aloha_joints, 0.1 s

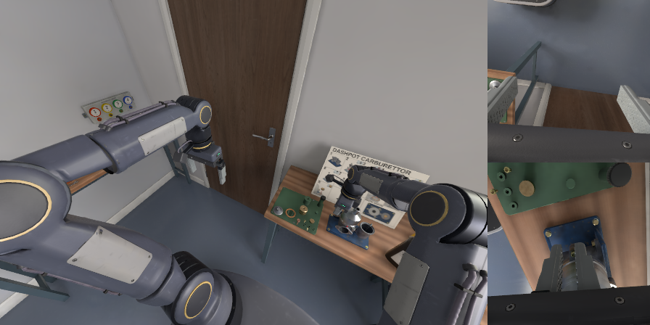R joints -16 49 -16 78 -10 56 115, 565 -162 107, 0 0 -100, 97 -25 1, 13. L joints -7 -7 -8 102 -21 86 1, 331 315 338, 0 0 -100, 0 100 0, 110. Torso joints 525. Base. Camera 47 37 742, 66 32 -68, 44 -90 0
[-0.124, -0.127, -0.131, 1.777, -0.368, 1.494, 0.023, 1.00, -0.279, 0.863, -0.277, 1.355, -0.172, 0.977, 2.010, 0.12, 0.525, 0.000, 0.000, 0.000]

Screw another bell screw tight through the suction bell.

[-0.124, -0.126, -0.131, 1.777, -0.368, 1.493, 0.023, 1.00, -0.281, 0.846, -0.242, 1.392, -0.208, 0.964, 1.890, 0.12, 0.525, 0.000, 0.000, 0.000]
